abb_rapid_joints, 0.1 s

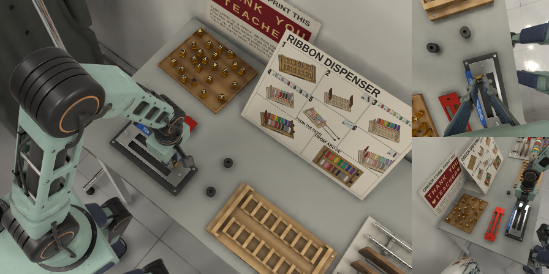R joints -7 20 2 137 -2 22 -95, 352 50 54, 1 0 -100, -96 -27 -1, 14. Torso joints 363. Camera 171 -299 1129, 25 30 -92, 81 -59 3
MoveAbsJ [-6.9,20.3,2.0,137.1,-1.7,22.2,-95.2], vmax, fine, tool0;
g_MoveTo 14.1;
Set_torso [363.5];

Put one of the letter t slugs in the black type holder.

MoveAbsJ [-6.8,20.9,2.0,137.0,-1.8,21.7,-95.3], vmax, fine, tool0;
g_MoveTo 9.0;
